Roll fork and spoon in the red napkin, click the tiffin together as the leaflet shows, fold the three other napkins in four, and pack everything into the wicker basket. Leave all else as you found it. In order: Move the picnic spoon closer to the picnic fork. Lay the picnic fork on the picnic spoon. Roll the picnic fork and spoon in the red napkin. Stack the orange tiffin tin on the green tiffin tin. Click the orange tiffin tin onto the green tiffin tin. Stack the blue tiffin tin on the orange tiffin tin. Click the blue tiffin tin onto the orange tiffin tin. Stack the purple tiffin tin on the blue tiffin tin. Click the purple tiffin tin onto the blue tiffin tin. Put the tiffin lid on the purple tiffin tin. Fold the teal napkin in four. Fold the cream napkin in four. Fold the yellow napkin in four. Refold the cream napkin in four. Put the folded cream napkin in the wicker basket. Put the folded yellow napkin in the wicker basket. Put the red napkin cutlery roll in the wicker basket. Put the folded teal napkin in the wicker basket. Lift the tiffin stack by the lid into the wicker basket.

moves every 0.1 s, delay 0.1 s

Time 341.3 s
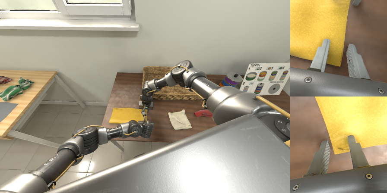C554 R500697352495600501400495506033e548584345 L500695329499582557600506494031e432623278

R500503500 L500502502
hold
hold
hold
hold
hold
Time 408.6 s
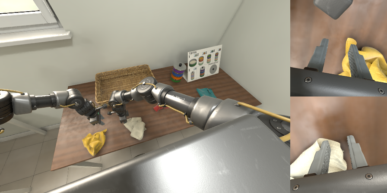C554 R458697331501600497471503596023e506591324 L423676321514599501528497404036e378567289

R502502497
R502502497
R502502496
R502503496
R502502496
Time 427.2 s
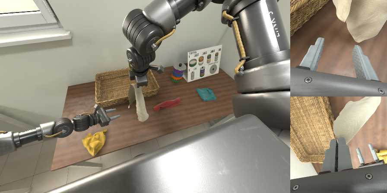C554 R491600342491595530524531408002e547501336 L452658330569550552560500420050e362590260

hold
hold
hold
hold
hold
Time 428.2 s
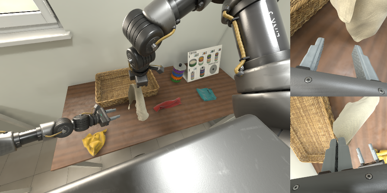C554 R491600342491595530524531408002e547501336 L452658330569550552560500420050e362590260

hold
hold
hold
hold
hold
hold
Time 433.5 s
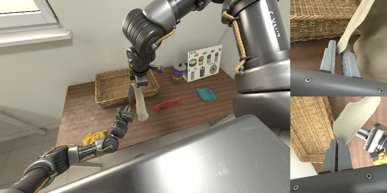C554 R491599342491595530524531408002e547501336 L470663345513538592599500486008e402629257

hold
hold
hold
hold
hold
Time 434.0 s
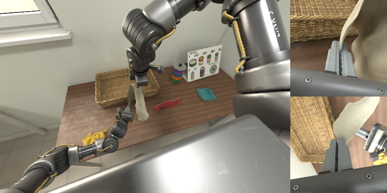C554 R491599342491595530524531408002e547501336 L470663345513538592599500486002e402629257

hold
hold
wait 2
R501501501 L496498499499503500500
R503502502 L491495497497506501500
R504503503499499499500 L486493496495509502500
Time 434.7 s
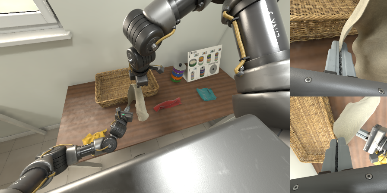C554 R491600342491595530524531408002e547501336 L469663345515539591599500483002e400629257

R504504504 L484492496494510502500
R504504505 L483492495494511502500
R505504505499500500500e505501501 L484491495494511502500e463469504
R505504504499499500500 L485491495494511502500e466467506
R505504504499499500500 L486490495494512502500
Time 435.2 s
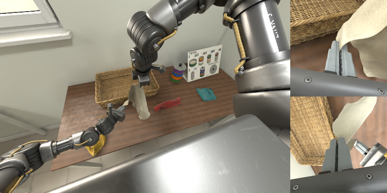C554 R494602345492596528525529408002e550503338 L460658343531549581593502464002e378613259

R504505505 L487490496494512502500
R504505505499500499500 L487489497494511502500
R504505505 L487489497494510503500
R505505505499499500500 L488489497494510504500
R505504504 L488489497494510506500
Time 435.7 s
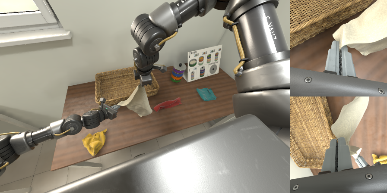C554 R496605347492596526526527407002e552505339 L453652341542558570585501448002e369600261

R505504504 L488488497494510507500
R504505505499500499500 L488486497494509507500
R503505505 L488486498494509507500
R503505504 L488486498494509507500
R504505504500499500500 L489486498494509507500
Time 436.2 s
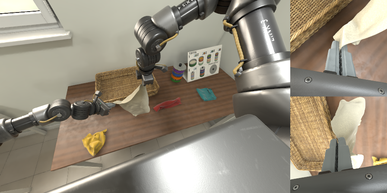C554 R498607350493597525527526407002e554507341 L446645339545570555575505434002e363584267

R504505505499499500500 L490485498494509507500
R504505505 L491485498494509507500
R504505505 L492485498494509507500e501470513
R504505504 L493485499495509507500
R503506504499499499500 L495485499495508508500
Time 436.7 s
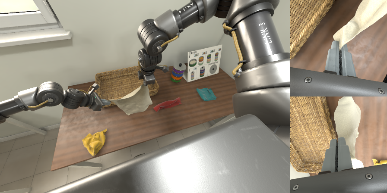C554 R500610352493597524527525407002e556510342 L441638338543581540562506422002e363570273

R503506504 L496486499496508508500
R503505505 L497486500497507509500
R503505505499500500500 L497485501498506511500
R503506504 L498484501499506511500
R503507504499500500500 L497484500499506511500
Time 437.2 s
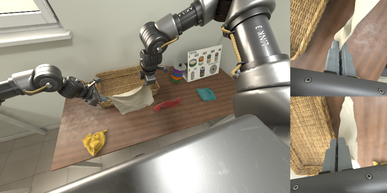C554 R502613355493597522528523407002e558513343 L439630338533589531550511414002e367557281

R502506504499500500500 L497485500499506511500
R501505504 L497485500499506511500
R501506504499500500500 L497485500499505511500
R502506504 L497485500499505511500
R502505503499500499500 L498487500499505509500
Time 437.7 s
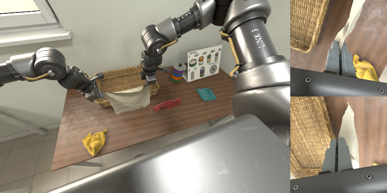C554 R503617357494598521528522407002e559516345 L437621338517595526537519409002e375545287

R501503503 L499491500499504507500
R500502501 L499495500
hold
hold
hold
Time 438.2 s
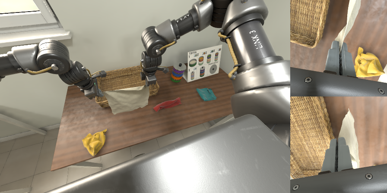C554 R503618358494598520528521406002e559517345 L437618338510596525532520407002e379539291

hold
hold
hold
hold
hold
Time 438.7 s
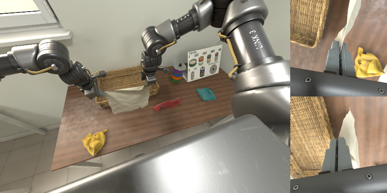C554 R503618358494598520528521406002e559517345 L437618338510596525532520407002e379539290

R498503506 L498504505
R497508511 L497509511
R496515513 L497516512
R497521511 L497521510
R500523500 L500523500e500511501
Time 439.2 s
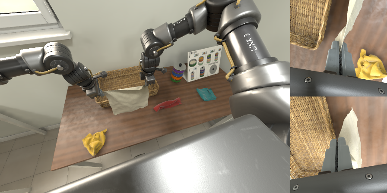C554 R502624363495598520528520406002e557522347 L435624343510596524532520407002e380544292

R503523489 L503523489e499512500
R505521482e503521506 L505521482
R506520481e504522506 L506520481
R506521481499500500500 L506520481499500500500
R506520483498500500500 L506520482
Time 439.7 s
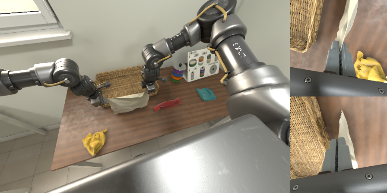C554 R504635356494598520528521406002e557531350 L437635336510596525532520407002e379550292

R506520482 L505520482498501499500
R506520480498500499500 L506520480
R506519479 L506519479
R506518479 L506519478499500500500
R506518479499500500500 L506518479498500500500
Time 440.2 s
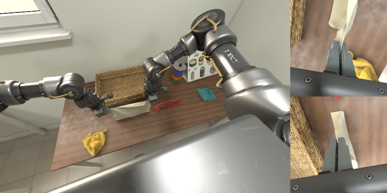C554 R507646346495598517528518406002e556540351 L441646325511597522531518407002e379558291

R507519479498500500500 L507518480498501499500
R507519480498500499500 L507518480
R507519479498500499500 L506519479499500500500
R506517478e500525500 L506518478499500500500
R506516479499499500500e503526500 L506517479498500499500
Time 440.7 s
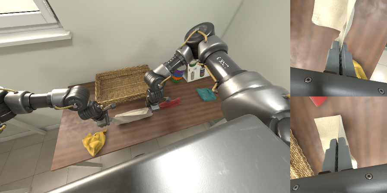C554 R511656334496599515528515405002e554549351 L444656314512597520531515406002e379567290

R505513483 L506513484
R504510488499500500500 L504510488499501500500
R502505494 L502504494
L500501497
hold
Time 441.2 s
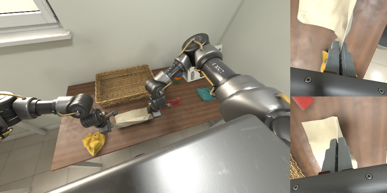C554 R512661328496599513529514405002e554558351 L446661307513598518531513406002e380573289

L500500500
hold
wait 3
R500500499
hold
hold
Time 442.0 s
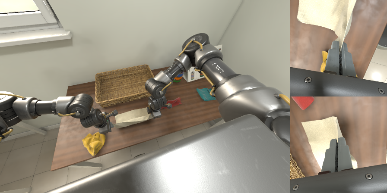C554 R512661328496599513529514405002e554558351 L446661307513598518531513406002e380573289

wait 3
R500506501499500499500 L500506501499500500500e500502500
R500513503498500499500 L499513504498500499500e501505499
R499518508497500499500 L498518508497501499500
R497519512497500499500 L497519512497501499500
R496518516497500500500 L496518516
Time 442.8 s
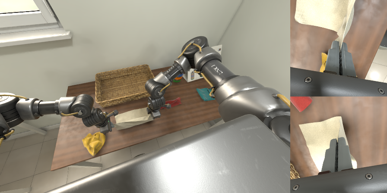C554 R512666329497599511529511405002e555561351 L446666309513598515531511405002e380575289

R495516518498500500500 L495516518498500499500
R495515519498500500500 L495515519
R494515519498500500500 L495515519499501500500
R494515519 L494515519499501500500
R494515519499500499500 L494515519498500499500
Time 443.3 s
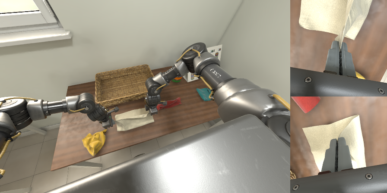C554 R510675339498600506529506404002e556567350 L443675319515598511530507405002e383580289

R494516519498500499500 L494516518
R494516518 L494516518499500500500
R495516517499500500500 L494516518499501500500
R495516517499500500500e496518495 L495516517498501500500
R495517517498500499500 L495517516498500499500
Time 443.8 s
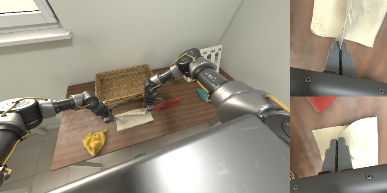C554 R507684349499600503529504404002e552572349 L440684329516598508529504404002e388584290

R496517516498500499500 L495517516498500499500
R496514513 L496515513
R496511508499499500500 L497511509
R498505504
R500501501500500500500 L500500501500500500500
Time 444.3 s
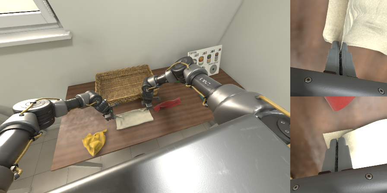C554 R504693356500600500529500404002e548580346 L438693336517598505529500404002e396588293

hold
hold
hold
R500500501501500500520 L499500501500500500520
R499500503 L499501503501500501500
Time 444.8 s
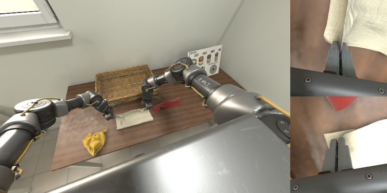C554 R504693357500600500529500404002e547580346 L438693337517598505529500404002e396589293

R499500503502500501500 L499501503502500501500
R499501503502500501500 L499500503503500501500
R500501503502500501500 L498500503
R499500505503500501500 L499500504502499500500
R498500509505500501500 L497500509505499501500
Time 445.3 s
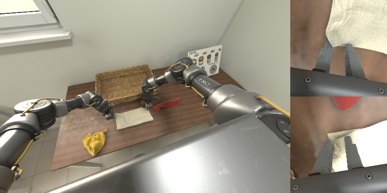C554 R504693359499600504529504404022e548581346 L437693339515598509529504404022e396589293

R496499514507500502500 L496499514508499502500
R496499514508500503500 L495499514508499503500e498499500
R498497512508500503500 L495497511508498503500e495497499
R500488509507500502500 L495488508507498502500e490492498
R501479507506500501500 L496480505505499501500
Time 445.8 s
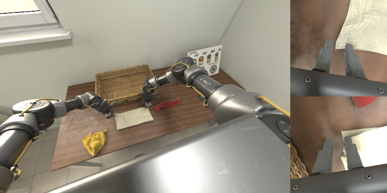C554 R502693365495599516529516406022e549580346 L435692345511597521531517406022e394588292

R500476504504500501500 L497476503504500501500
R500478502503500501500 L498477501503500501500
R501486502 L499486500
R501496500 L500496500
L500500501
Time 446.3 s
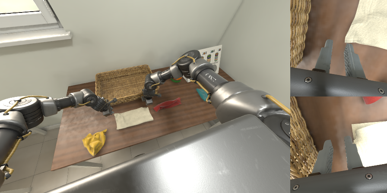C554 R503682367493597523528524407022e554573349 L433682346509596528532523408022e388582292

hold
B500500501
B500500511
B500500528
R498499500 L498500499501499500500 B500500545
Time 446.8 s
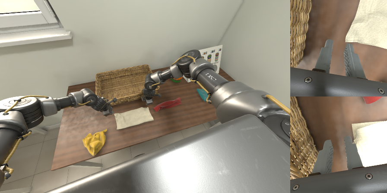C554 R503682367493597523528524407022e553573348 L433682346509596527532523408022e388582291

R496499500 B500500556
L497500498 B500500560
B500500554
R501500499 B500500542
L503499501 B500500523
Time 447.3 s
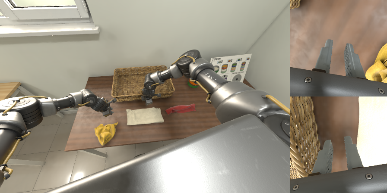C554 R503682367494597523528524407022e554573349 L433682346509595528533524409022e389582291

R503500500
R503500501 L503500501
R502500501
hold
hold
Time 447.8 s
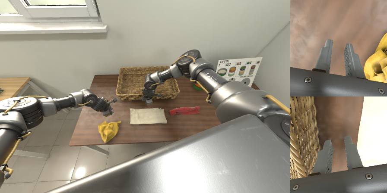C554 R502682367493597523528524407022e553573348 L433682346509596528533524409022e388583291

R497498498499504500518 L501498497500498499518
R495496496499507501500 L505495494501495498500
R492495495498510501500 L507494492501492498500
R491495493498513501500 L508494490501491497500
R489495493498514501500 L508494490501491497500
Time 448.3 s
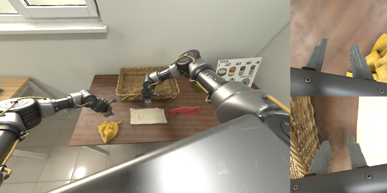C554 R501681366494597522519522404037e552573348 L435681344509595530539524411040e386583290

R489495493498514501500 L508494489501490497500
R489495494497514502500 L509495490501490496500
R491496494497514502500 L510495491501491496500
R491497494498514501500 L510496492501491497500
R490498493498513501500 L509496492501490497500
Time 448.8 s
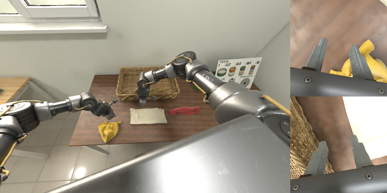C554 R495678363497598518492518402040e547574348 L440678339510594533556523420040e384585287

R490498493497513501500 L509497492501490497500
R491498494497514501500 L509498492501490497500
R490498495498514501500 L509498494501491497500
R491499494498514501500 L509499494501491497500e502503500
R491499494498514502500 L509500494501491496500
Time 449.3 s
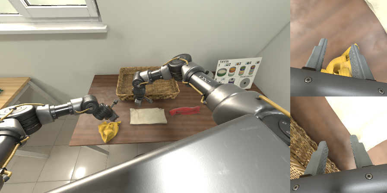C554 R490677359499599514467513407040e542576346 L444676335508593537571521433040e385588286

R491500494498513502500 L509500494501491496500
R491500495498513501500 L509500495502491496500
R491500495498514500500 L510501496503491496500
R491500495498514500500 L510502496502491496500
R492501495499514500500 L510501496502491496500
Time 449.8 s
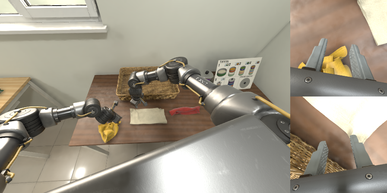C554 R485677356500599510444509418040e537579345 L449676332508591541583517447040e386592285

R492502496499514500500 L511502496502491496500
R492503496499514500500 L511503496503491496500
R492504496499514500500 L511504497503491496500
R492504496499514500500 L511505498502491496500
R491505496499514500500 L511505498502491496500e508510498
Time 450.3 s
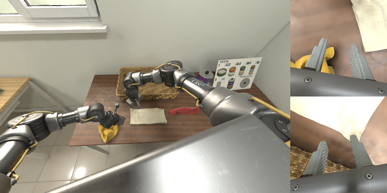C554 R480679354503600507422507438040e531583341 L456678330507588547593511464040e390600283

R492506497499514500500 L511505498503491496500e507510498
R492506496499514500500 L511506498503491496500e508511497
R492507496499514500500 L512507499502491496500
R492507497500514500500 L512507500502491496500
R492507497500514500500 L512508499502491495500
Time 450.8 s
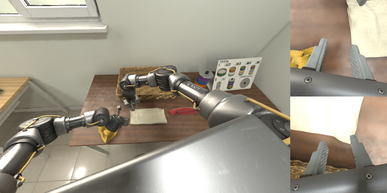C554 R476682352504600504410506458040e526586338 L461681329506586551598506479040e393604281

R492508497499514500500 L512508500503491495500
R492509498499514500500 L512509500503491496500
R492509498499513500500 L512509501502491496500
R493509498499513500500 L512509500502491496500
R494508498499511500500 L510508501502493497500
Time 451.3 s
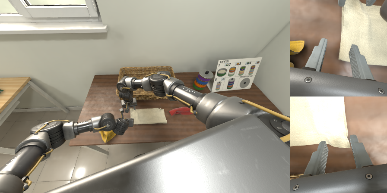C554 R471686351505600502402506483040e519590333 L468686329503583555600498497040e399611279

R496506499500508500500 L508506500502495498500
R497503499500504500500 L504503501
hold
R500500500 L500500500500500500500
hold
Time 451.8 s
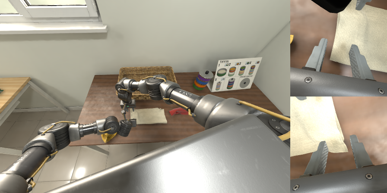C554 R469689350506600500400506495040e515592330 L471689330502582558600495505040e403613279

R500501500
R500506500 L500505500
R500512500 L500511501e504498504
R500515500 L500514501e505498505
R500514501 L500512501e505500503
R500509500 L500508500e503501501
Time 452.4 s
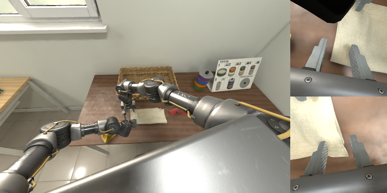C554 R469693351506600500400506495040e512594327 L471692330502582558600495505040e404613280

hold
hold
hold
hold
R500501501 L500501500
R500502500 L500501501
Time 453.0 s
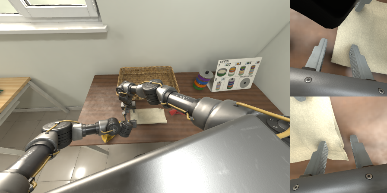C554 R469696350506600500400506495040e511595325 L471694330502582558600495505040e405613281

R500502499 L500502501
R500502500
R501503500 L501501501
R501503499 L501501501
R501503499 L500502501
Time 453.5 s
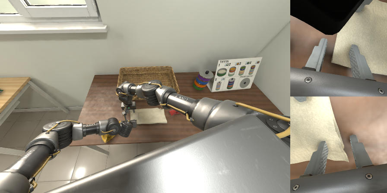C554 R469697351505600500400505495040e510595324 L471695331502582558600495505040e405613281

R501503499500500500500 L500502502
L500502502
hold
hold
R501503499500500499460 L501502502500500499460
R503503499 L502502502
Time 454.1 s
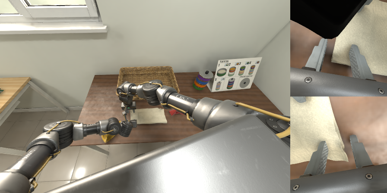C554 R469697351505600501400505495040e511596325 L471695331501582558600495505040e406613281

R504503500 L503502502
R507502501 L506502502
R506503501 L505502502
R506504500 L504502500
R504503501 L503503500
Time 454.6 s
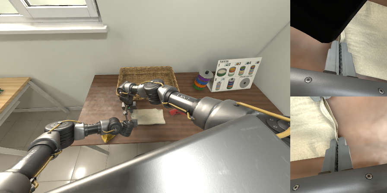C554 R471696351505600501400505495002e512596327 L472695332502581558600495505002e407613282

R505503502 L503503500
R506503502 L504503499
R506502502 L505503500
R506502502500500500500 L505503500
R505503502 L504503499
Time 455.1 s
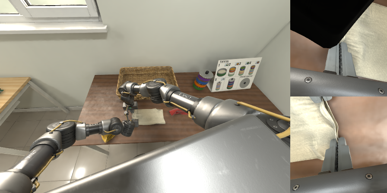C554 R473696351505600500400505495002e516596328 L474695332502581558600494505002e409614282

R504503501 L503503499
R503502501
hold
R501503502 L501504500
hold
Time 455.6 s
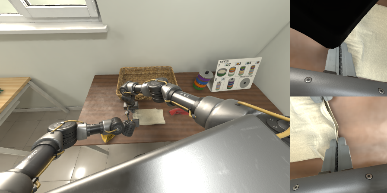C554 R474696351505600500400505495002e517596329 L476695332502581558600494505002e410614282

L500503499
hold
hold
R502497501 L500497499
R502490502 L501491499
